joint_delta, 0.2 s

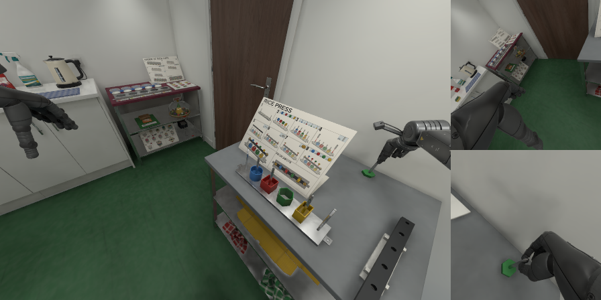R joints 102 60 -112 32 -89 50 -155, 551 -733 96, 0 0 -100, 66 -75 0, 0, tips 15 36 125, 16 57 126, 7 43 74, -10 40 65, -22 39 59. L joints 97 67 -49 103 78 -100 30, 472 369 324, 0 0 -100, -100 0 0, 96, tips 15 12 123, 21 -106 124, 4 -106 125, -13 -107 122, -28 -104 102. Torso joints 229. Base. Head -6 33. Camera 133 -10 528, 78 -8 -62, -10 -100 1

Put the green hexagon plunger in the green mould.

R503500500501498502500500t501508498i501492498m500500498r500500498l501500498 B500500500
